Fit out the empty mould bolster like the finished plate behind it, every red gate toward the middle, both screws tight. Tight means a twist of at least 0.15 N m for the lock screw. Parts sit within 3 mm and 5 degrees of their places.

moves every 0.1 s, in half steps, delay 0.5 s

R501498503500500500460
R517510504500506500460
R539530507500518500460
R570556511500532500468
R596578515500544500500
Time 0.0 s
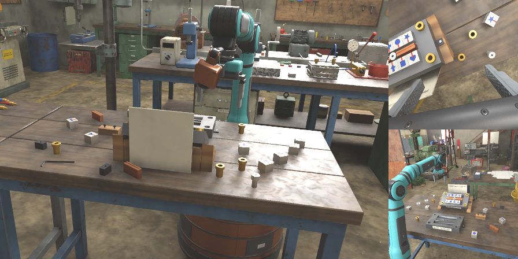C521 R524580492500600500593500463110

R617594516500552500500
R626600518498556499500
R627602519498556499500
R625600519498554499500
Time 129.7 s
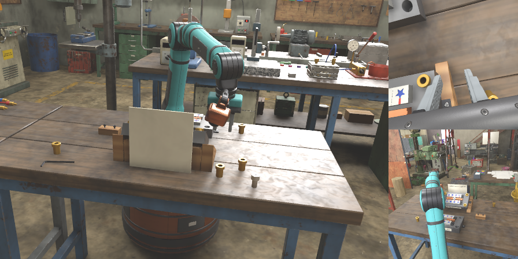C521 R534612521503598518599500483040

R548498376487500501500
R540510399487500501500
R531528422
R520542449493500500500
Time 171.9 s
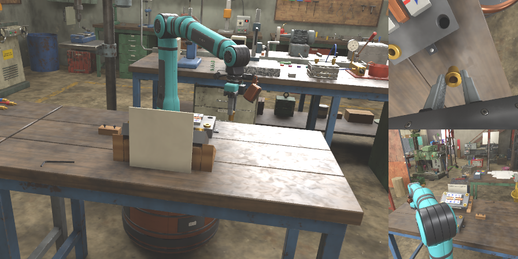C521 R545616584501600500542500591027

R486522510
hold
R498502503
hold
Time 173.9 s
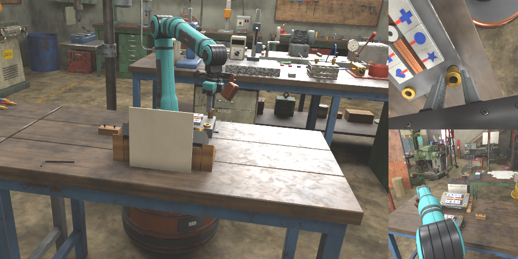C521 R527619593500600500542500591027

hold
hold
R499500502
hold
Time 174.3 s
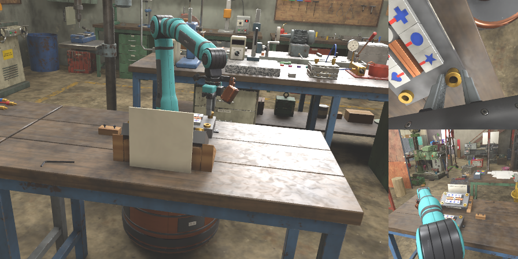C521 R527623594500600500542500591027

hold
R501500503500500500510
R501500503500500500509
hold
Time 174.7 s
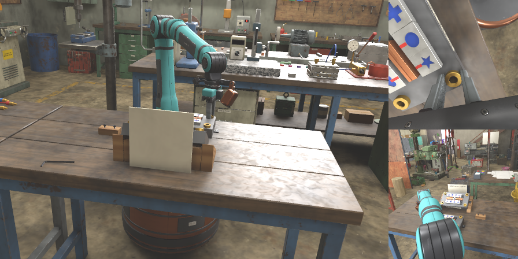C521 R527626594500600500542500591027

hold
R499486502
R497460501
R483442496
R463436490500502500500
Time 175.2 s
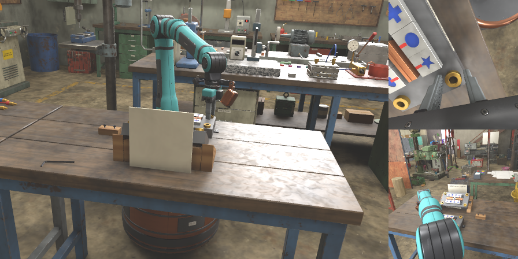C521 R527626594500600500542500591036

R437452479500506500488
R409470470500508500500
R384486460500510500500
R362496455499512502500
R348498450499512502500
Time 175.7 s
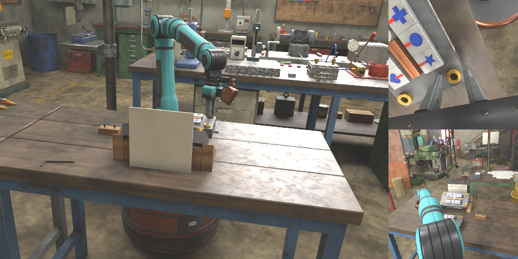C521 R526622593500600500542500591036

R339500449499514502500
R337500448501514503500
R336500447501514503500
R336500447501514503500
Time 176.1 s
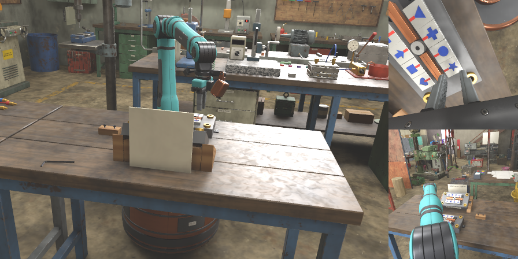C521 R514616589501600500545500589024

R336500447499512502500
R336500447498512503500
R338500446499512504500
R348498450499512504500
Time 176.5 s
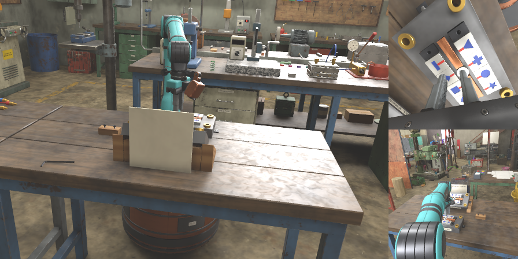C521 R489616580502600500552499586024

R365500457501512503500
R388502465501510503500
R413508472501508503500
R437518479
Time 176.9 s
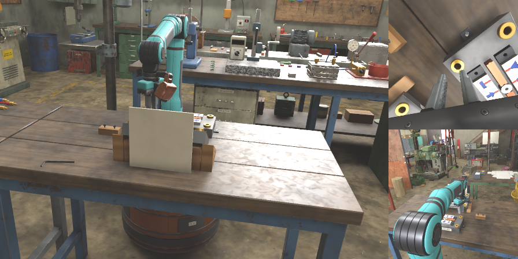C521 R463616571502600500558499582024

R458528486
R476530493499502502500
hold
hold
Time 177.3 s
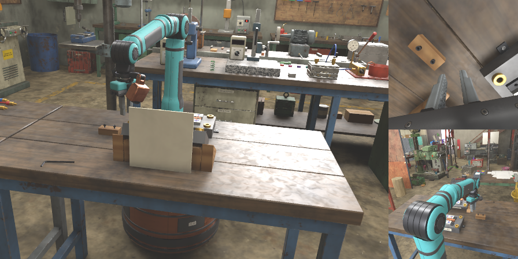C521 R441616564501600500563499578024

hold
hold
R502512501
R500524500
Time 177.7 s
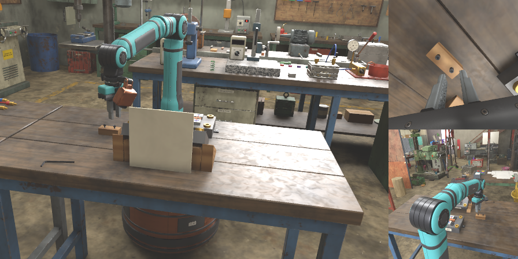C521 R432620561500600500565499576024

R500534500
R500536500
R502530501
R501522503
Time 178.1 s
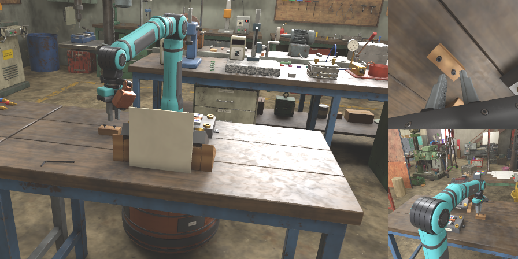C521 R432621561500600500565500576024

hold
R501504503
hold
R502498501500502500476
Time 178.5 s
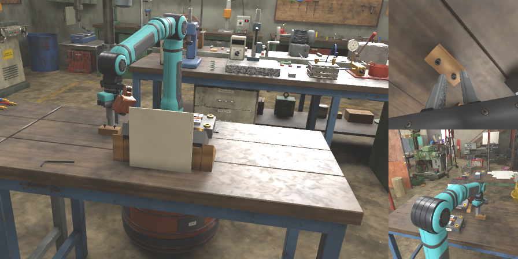C521 R432626560500600500565500576024

hold
hold
hold
hold
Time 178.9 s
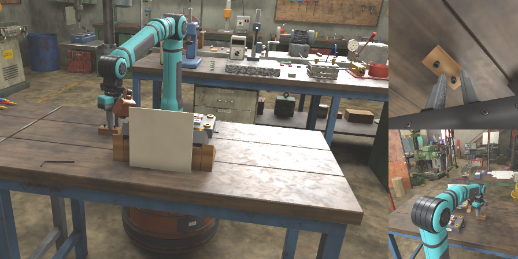C521 R432629561500600500565500576024

hold
R499470502
R502444501500498500500
R511422505500496500500
R525418512500492500500
R549434521500484500500
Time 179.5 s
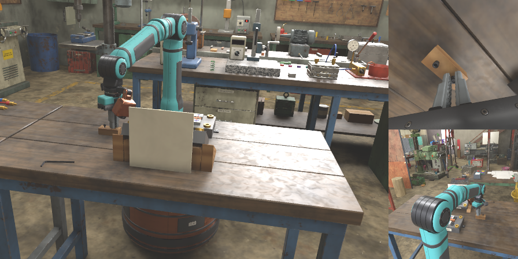C521 R432629560500600500566500575008

R571452531500476500500
R599470543500466500500
R622480551500458500500
R637484559500454500500
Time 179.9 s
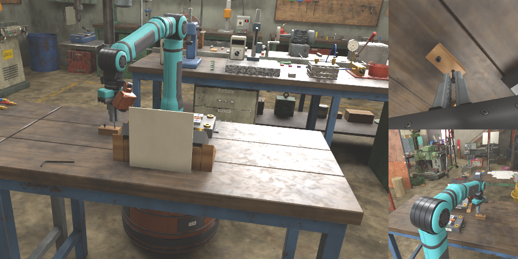C521 R432621561500600500565500576008

R639486558499452497500
R626488554499458497500
R607490546499464497500
R583496537501472498500
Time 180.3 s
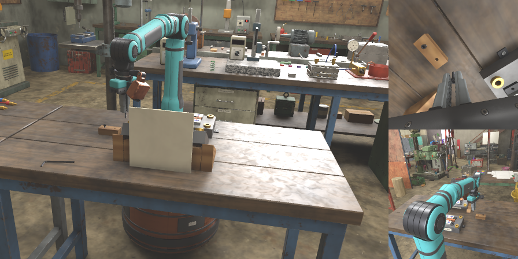C521 R444613565499600500553500585008

R566506528501476498500
R545518519501484498500
R530530513501490498500
R514526507
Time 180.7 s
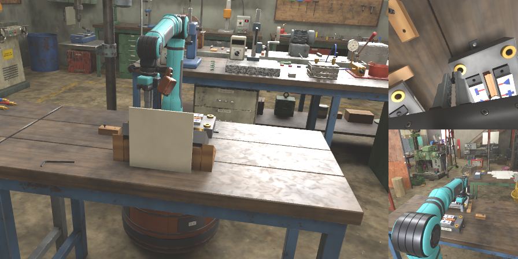C521 R465611574499600499530501595008

R507514504
hold
hold
hold
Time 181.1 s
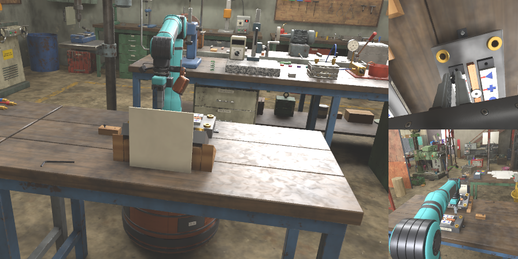C521 R476613578500600500518500598008

R501506503
R501514503
R501518503
R501514503
R499510502
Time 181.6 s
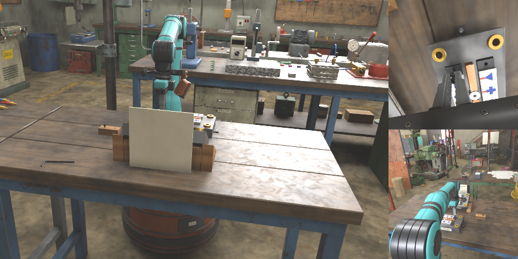C521 R477615579500600500517500599008

R499508502
hold
hold
hold
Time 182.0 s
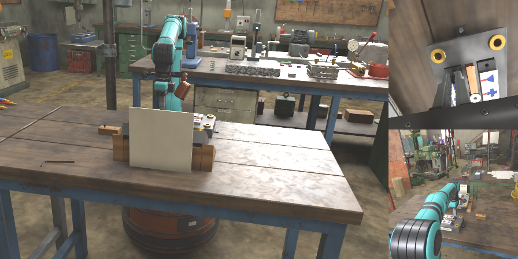C521 R477618579500600500517500599008

hold
R501512503
R501524503
R502528501
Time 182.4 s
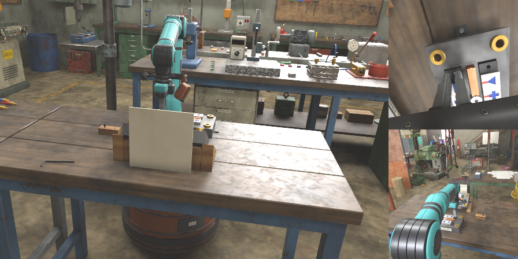C521 R477619579500600500517500599008

R502524501
R502514501
hold
hold
hold
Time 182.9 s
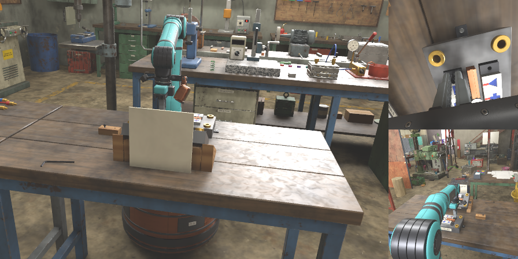C521 R477622579500600500517500599008

R499500502500500500510
R499500502500500500509
hold
R501498503
R499484502
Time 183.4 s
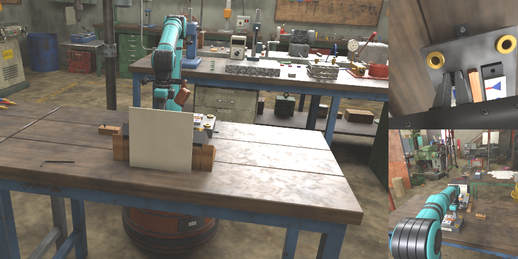C521 R477624579500600500517500599008

R497460501
R485442497497504501500
R465440491497510501500
R438454485500518500507
R413474475500524500500
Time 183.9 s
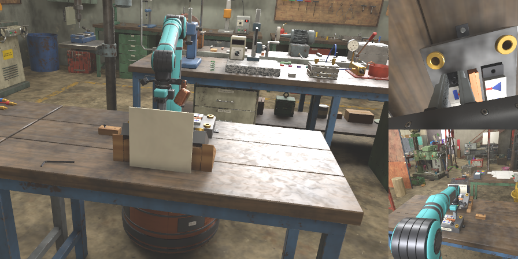C521 R477624579500600500517500599017

R387490467500532500500
R366500460500538500500
R351502457502542501500
R344504455501542503500
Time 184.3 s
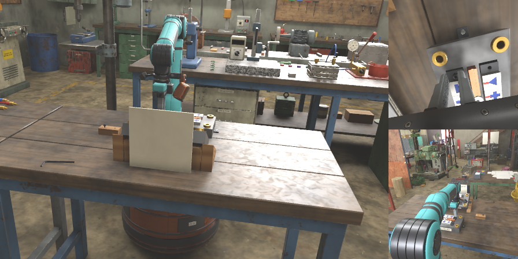C521 R475617578500600499519501598017

R352504458501540503500
R368504464499536502500
R390506469499530502500
R412510477501524503500
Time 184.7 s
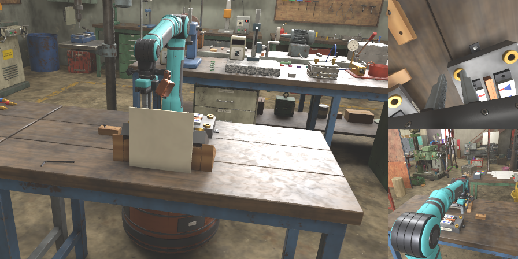C521 R459614573501600500534500594024

R436518483501518503500
R459530489501512503500
R477532494
hold
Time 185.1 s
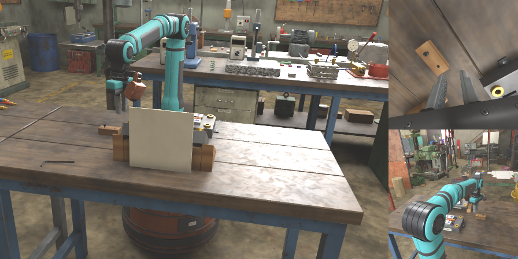C521 R435615566501600500554499584024

hold
hold
hold
R502510501
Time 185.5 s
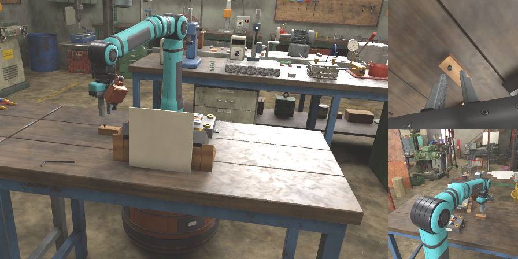C521 R423618563501600500564499577024

R502524501500502500500
R502534501
R500536500
R501528503
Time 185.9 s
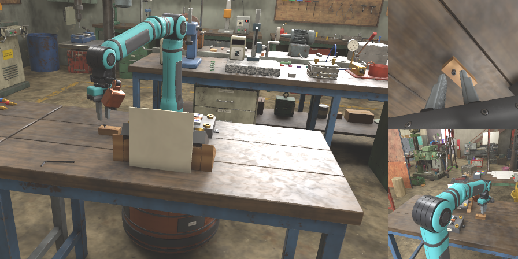C521 R422621562500600500565500576024

R501522503
hold
hold
hold
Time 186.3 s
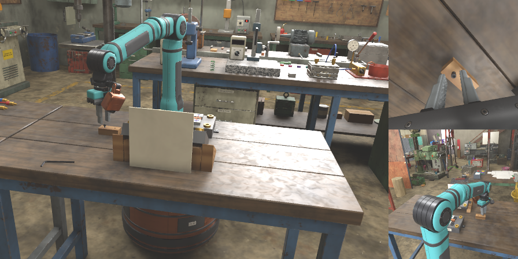C521 R422625562500600500565500576024

R502498501500500500476
hold
hold
hold
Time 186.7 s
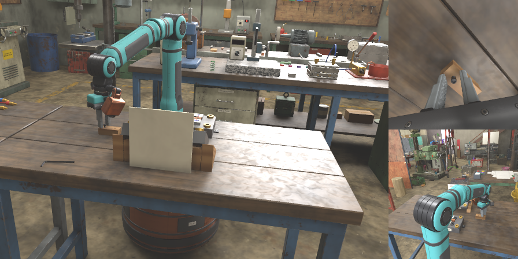C521 R422629562500600500565500576024

hold
hold
R501470503
R502442504
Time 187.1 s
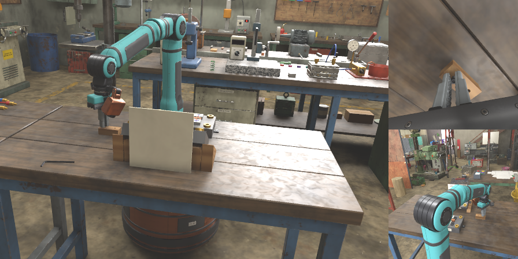C521 R422629562500600500565500576008

R512418508497498501500
R526416515497494501500
R550436529500486500500
R573458545500480500500
R602476560500472500500
R624482574500468500500
R640484583500464500500
